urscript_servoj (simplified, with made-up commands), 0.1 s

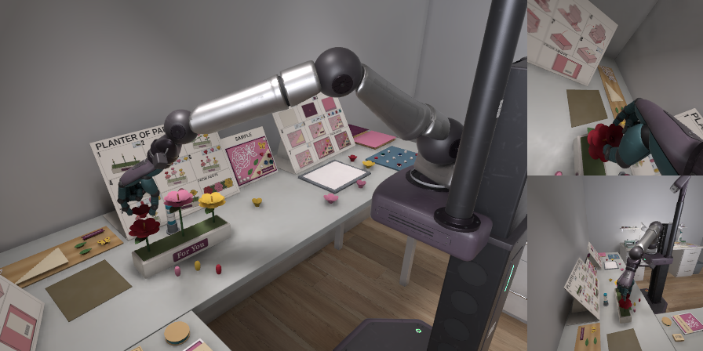R joints -64 58 -21 54 21 32 -3, 492 606 179, 2 2 -100, 67 74 3, 23, tips 15 20 124, 15 72 125, 6 44 71, -10 40 63, -22 39 58. Torso joints 654. Base. Camera -281 906 645, 67 -60 -44, -68 -74 -2
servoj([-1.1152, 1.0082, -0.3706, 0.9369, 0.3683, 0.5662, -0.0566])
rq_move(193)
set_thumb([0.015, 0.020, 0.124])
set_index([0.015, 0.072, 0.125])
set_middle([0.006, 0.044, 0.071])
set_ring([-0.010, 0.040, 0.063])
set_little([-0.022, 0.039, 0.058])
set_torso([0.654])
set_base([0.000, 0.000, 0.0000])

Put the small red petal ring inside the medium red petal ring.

servoj([-1.1134, 1.0165, -0.3649, 0.9446, 0.3707, 0.5456, -0.0598])
rq_move(232)
set_thumb([0.015, 0.023, 0.124])
set_index([0.015, 0.069, 0.125])
set_middle([0.006, 0.044, 0.072])
set_ring([-0.010, 0.040, 0.064])
set_little([-0.021, 0.039, 0.058])
